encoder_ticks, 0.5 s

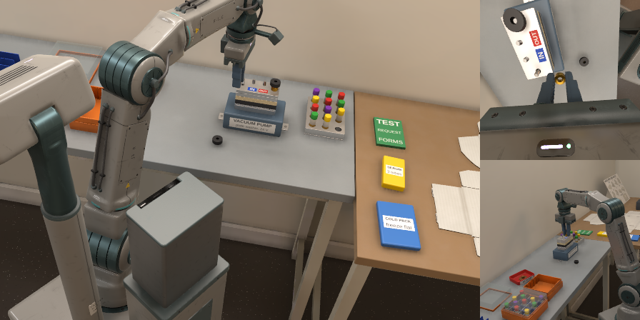R joints 66 14 -17 80 1 87 71, 136 -469 163, -4 -1 -100, -43 90 1, 17. Torso joints 306. Base. Camera -530 353 931, 43 -56 -70, -73 -67 9
2805,2202,1859,2960,2065,3035,2861,17,306,0,0,2048

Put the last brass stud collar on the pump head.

2820,2277,1869,2859,2082,3059,2767,10,306,0,0,2048
